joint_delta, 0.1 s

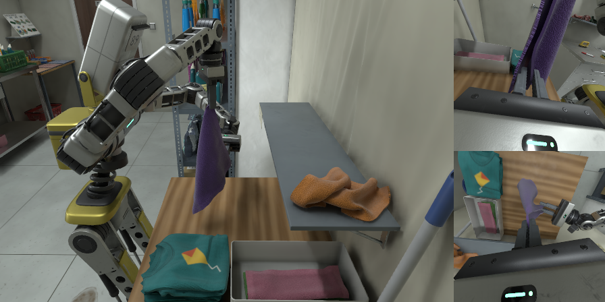R joints 134 17 -96 78 -50 105 -136, 392 -51 1277, 1 0 -100, -35 94 -1, 3. L joints 87 46 -104 100 -4 44 -102, 411 4 1063, -17 -97 -18, -98 17 0, 13. Torso joints 443. Base. Camera 462 -931 1559, -3 89 -45, 100 3 -1

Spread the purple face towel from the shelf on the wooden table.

R500500500500500500500502 L493503501494498507494500 B500500500
